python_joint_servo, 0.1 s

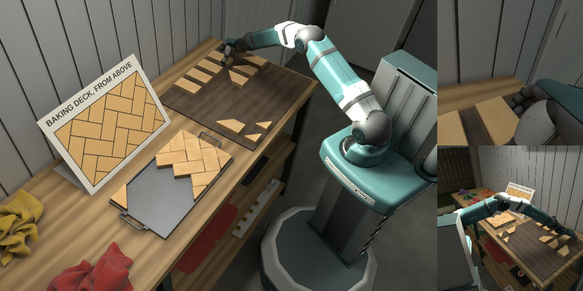R joints 92 63 64 6 40, 67 -786 28, 38 -29 -88, -55 -84 4, 72, tips 16 3 125, 21 90 125, 4 90 126. Torso joints 639. Base. Camera 914 406 1114, -38 -53 -76, -83 56 3
arm.servo_j([1.605, 1.099, 1.119, 0.097, 0.706])
arm.gripper.move(0.072)
arm.move_thumb(0.016, 0.003, 0.125)
arm.move_index(0.021, 0.090, 0.125)
arm.move_middle(0.004, 0.090, 0.126)
torso.move(0.639)
base.move(0.000, 0.000, 0.000)

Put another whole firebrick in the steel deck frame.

arm.servo_j([1.602, 1.148, 0.964, 0.293, 0.488])
arm.move_thumb(0.015, 0.003, 0.124)
